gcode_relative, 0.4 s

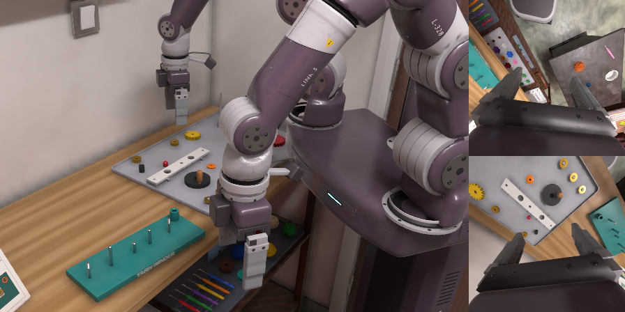R 316 -436 206, 0 0 -100, 2 100 0, 94. L 379 169 232, 0 0 -100, 0 100 0, 94. Base. Camera 623 717 743, -33 -81 -48, -93 36 5

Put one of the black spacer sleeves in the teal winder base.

T1 G91 G1 X-72.5 Y-38.0 Z-43.7 A-0.3 B0.0 C-13.8 S94.0
T2 G91 G1 X-0.8 Y-0.3 Z0.5
